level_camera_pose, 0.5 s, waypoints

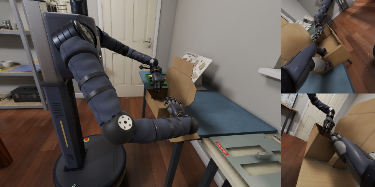R 184 430 617, -13 80 59, 4 -59 80, 27, tips 48 106 74, 27 143 97, 4 154 102, -18 145 97, -39 123 85. L 132 389 841, 7 98 -18, -21 19 96, 4, tips 16 -45 124, 24 -64 125, 6 -65 124, -11 -44 57, -22 -41 51. Base. Camera 1182, 3 44 90, 100 -6 0
R546607404487580559504441580027t500500500i500500500m500500500r500500500l500500500 L533597460507598482479519596004t500500500i500500500m500500500r500500500l500500500 B500500500

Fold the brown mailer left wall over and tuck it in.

R546610404487579560504440580028t501499502i499500500m501499501r500499500l499500499 L533597460503598482478518596000t505462477i497518493m499514494r500501498l501500500
